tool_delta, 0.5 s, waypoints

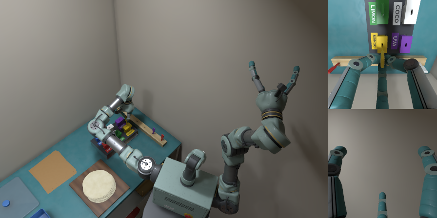R 400 551 638, 16 -18 97, 90 44 -6, 142, tips 0 -82 147, 71 41 147, -71 41 147. L -156 1328 1036, -4 100 -4, -98 -3 20, 3, tips 0 10 146, 9 -5 146, -7 -4 146. Base. Camera 1533, 5 76 64, 100 -7 0

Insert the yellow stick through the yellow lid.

R500500500i500500500m500500500 L498498509500500500497t500487493i486512489m514508491 B500500500
